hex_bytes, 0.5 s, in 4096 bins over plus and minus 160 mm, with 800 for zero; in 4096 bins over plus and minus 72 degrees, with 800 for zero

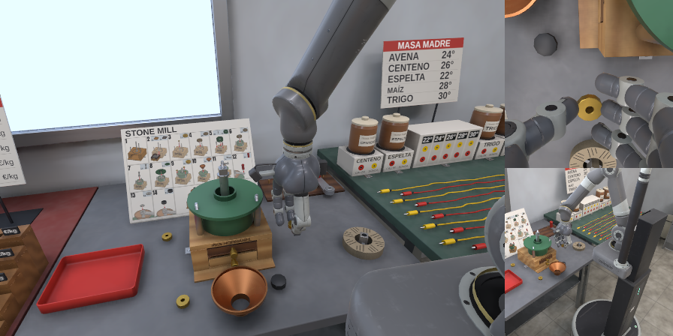R 85 403 532, 0 100 3, -14 -3 99, 22, tips 0 -23 175, 30 15 177, 0 23 179, -30 14 177. Base. Camera 533, -1 44 90, 100 3 0

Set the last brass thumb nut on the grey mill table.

741747C987FF807841F3D800800800800800800800800800800800800800800800
